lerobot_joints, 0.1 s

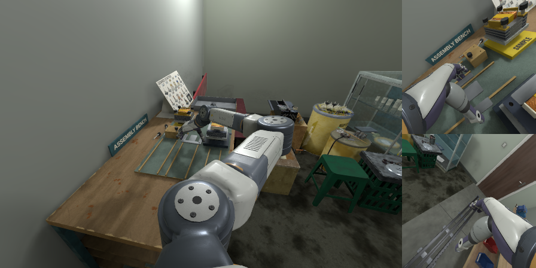R joints 96 14 -73 83 -121 95 -117, 625 1 275, 0 0 -100, 100 0 0, 96, tips 15 -12 123, 21 106 124, 4 106 125, -13 107 122, -28 104 102. L joints 87 41 101 78 -108 -42 41, 103 847 69, 3 17 -99, 85 -52 -6, 96, tips 16 21 119, 21 -112 121, 3 -98 124, -13 -94 123, -28 -110 98. Torso joints 670. Base. Head 83 31. Camera 61 90 554, 10 85 -52, 99 -12 0
{"right_j1.pos": 96.2, "right_j2.pos": 14.5, "right_j3.pos": -72.5, "right_j4.pos": 83.4, "right_j5.pos": -120.6, "right_j6.pos": 94.5, "right_j7.pos": -116.9, "right_grip.pos": 100, "right_thumb_x.pos": 14.9, "right_thumb_y.pos": -12.0, "right_thumb_z.pos": 123.1, "right_index_x.pos": 21.1, "right_index_y.pos": 105.6, "right_index_z.pos": 124.2, "right_middle_x.pos": 3.9, "right_middle_y.pos": 106.3, "right_middle_z.pos": 125.3, "right_ring_x.pos": -12.5, "right_ring_y.pos": 106.7, "right_ring_z.pos": 121.6, "right_little_x.pos": -28.1, "right_little_y.pos": 104.4, "right_little_z.pos": 102.2, "left_j1.pos": 87.4, "left_j2.pos": 40.8, "left_j3.pos": 100.9, "left_j4.pos": 78.3, "left_j5.pos": -107.6, "left_j6.pos": -42.0, "left_j7.pos": 41.2, "left_grip.pos": 100, "left_thumb_x.pos": 16.3, "left_thumb_y.pos": 21.1, "left_thumb_z.pos": 118.7, "left_index_x.pos": 21.3, "left_index_y.pos": -111.8, "left_index_z.pos": 120.5, "left_middle_x.pos": 2.8, "left_middle_y.pos": -97.9, "left_middle_z.pos": 123.7, "left_ring_x.pos": -13.0, "left_ring_y.pos": -94.4, "left_ring_z.pos": 123.2, "left_little_x.pos": -28.2, "left_little_y.pos": -110.1, "left_little_z.pos": 98.3, "t1.pos": 669.7, "forward.pos": 0.0, "left.pos": 0.0, "turn_left.pos": 0.0, "pan.pos": 83.1, "tilt.pos": 31.5}

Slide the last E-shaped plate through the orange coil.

{"right_j1.pos": 96.2, "right_j2.pos": 14.5, "right_j3.pos": -72.5, "right_j4.pos": 83.5, "right_j5.pos": -120.6, "right_j6.pos": 94.5, "right_j7.pos": -116.9, "right_grip.pos": 100, "right_thumb_x.pos": 14.9, "right_thumb_y.pos": -12.0, "right_thumb_z.pos": 123.1, "right_index_x.pos": 21.1, "right_index_y.pos": 105.6, "right_index_z.pos": 124.3, "right_middle_x.pos": 3.9, "right_middle_y.pos": 106.3, "right_middle_z.pos": 125.3, "right_ring_x.pos": -12.6, "right_ring_y.pos": 106.7, "right_ring_z.pos": 121.6, "right_little_x.pos": -28.1, "right_little_y.pos": 104.3, "right_little_z.pos": 102.2, "left_j1.pos": 88.6, "left_j2.pos": 37.2, "left_j3.pos": 94.6, "left_j4.pos": 78.0, "left_j5.pos": -110.1, "left_j6.pos": -49.0, "left_j7.pos": 46.1, "left_grip.pos": 100, "left_thumb_x.pos": 14.8, "left_thumb_y.pos": 17.7, "left_thumb_z.pos": 119.9, "left_index_x.pos": 21.3, "left_index_y.pos": -111.5, "left_index_z.pos": 120.1, "left_middle_x.pos": 3.1, "left_middle_y.pos": -93.7, "left_middle_z.pos": 123.8, "left_ring_x.pos": -12.3, "left_ring_y.pos": -89.5, "left_ring_z.pos": 123.7, "left_little_x.pos": -28.0, "left_little_y.pos": -110.2, "left_little_z.pos": 98.4, "t1.pos": 670.0, "forward.pos": 0.2, "left.pos": 0.0, "turn_left.pos": 0.0, "pan.pos": 83.0, "tilt.pos": 31.5}
